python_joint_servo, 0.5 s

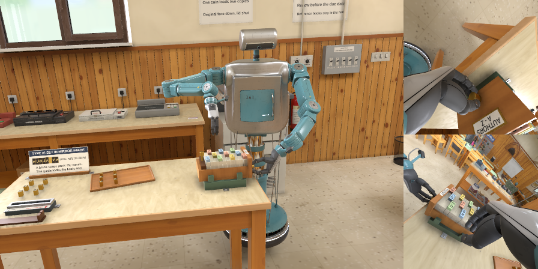R joints 79 62 -77 126 50 -73 64, 474 -235 203, 0 2 -100, 100 5 1, 18, tips 15 30 124, 21 63 126, 4 63 125. L joints 59 8 -68 43 109 -49 107, 581 -59 60, 19 -98 0, 8 2 100, 14, tips 15 -31 124, 24 -60 125, 6 -61 125. Torso joints 349. Base. Camera 1893 -159 631, -95 -10 -30, -9 100 -5
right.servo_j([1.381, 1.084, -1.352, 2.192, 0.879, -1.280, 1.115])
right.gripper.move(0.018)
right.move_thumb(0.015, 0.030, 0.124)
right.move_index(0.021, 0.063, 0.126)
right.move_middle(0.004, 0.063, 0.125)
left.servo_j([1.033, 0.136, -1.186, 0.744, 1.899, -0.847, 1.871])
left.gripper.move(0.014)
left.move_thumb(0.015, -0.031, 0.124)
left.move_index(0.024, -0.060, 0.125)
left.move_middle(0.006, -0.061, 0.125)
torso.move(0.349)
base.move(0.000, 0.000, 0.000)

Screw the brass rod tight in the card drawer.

right.servo_j([1.381, 1.083, -1.352, 2.190, 0.879, -1.279, 1.114])
left.servo_j([0.928, 0.268, -1.292, 1.077, 1.497, -0.312, 1.807])
left.gripper.move(0.000)
left.move_thumb(0.016, -0.041, 0.121)
left.move_index(0.023, -0.052, 0.122)
left.move_middle(0.006, -0.055, 0.122)
